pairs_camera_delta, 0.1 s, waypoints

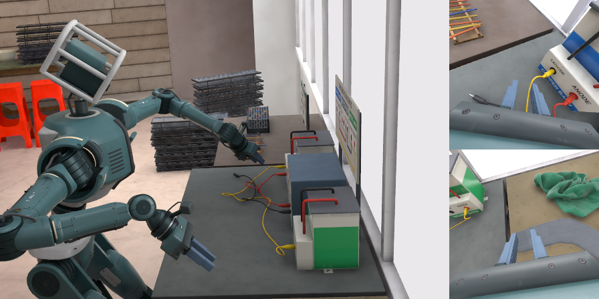R -37 267 1399, 75 64 17, -5 32 -95, 26. L 130 42 2275, 56 49 67, 68 18 -71, 26. Base. Camera 1638, -6 -95 -31

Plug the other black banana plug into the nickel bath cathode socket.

R: position x=+0 y=+0 z=+1 | L: position x=-34 y=+9 z=+4 rotation rx=-1.1 ry=-17.2 rz=-5.9 | base forward=+0 left=+0 turn_left=-0.1
